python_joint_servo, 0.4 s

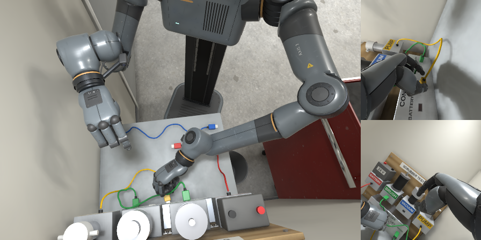R joints 29 17 -9 128 37 -74 3, 584 -56 345, 44 39 -81, 61 53 59, 7, tips 17 30 124, 25 63 125, 6 44 75, -13 40 67. L joints 78 48 -113 95 -18 -41 86, 653 55 59, 64 20 -74, -57 78 -27, 12, tips 17 -27 123, 25 -68 125, 6 -44 75, -13 -40 67. Torso joints 727. Base. Camera 656 113 792, -35 -12 -93, -32 95 -1
right.servo_j([0.515, 0.298, -0.164, 2.227, 0.653, -1.287, 0.057])
right.gripper.move(0.007)
right.move_thumb(0.017, 0.030, 0.124)
right.move_index(0.025, 0.063, 0.125)
right.move_middle(0.006, 0.044, 0.075)
right.move_ring(-0.013, 0.040, 0.067)
left.servo_j([1.354, 0.846, -1.969, 1.661, -0.312, -0.710, 1.492])
left.gripper.move(0.012)
left.move_thumb(0.017, -0.027, 0.123)
left.move_index(0.025, -0.068, 0.125)
left.move_middle(0.006, -0.044, 0.075)
left.move_ring(-0.013, -0.040, 0.067)
torso.move(0.727)
base.move(0.000, 0.000, 0.000)

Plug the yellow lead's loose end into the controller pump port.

right.move_thumb(0.017, 0.029, 0.124)
left.servo_j([1.354, 0.837, -1.968, 1.665, -0.303, -0.720, 1.486])
left.gripper.move(0.006)
left.move_thumb(0.017, -0.030, 0.123)
left.move_index(0.025, -0.063, 0.124)
left.move_middle(0.006, -0.043, 0.075)
base.move(0.000, 0.000, 0.001)
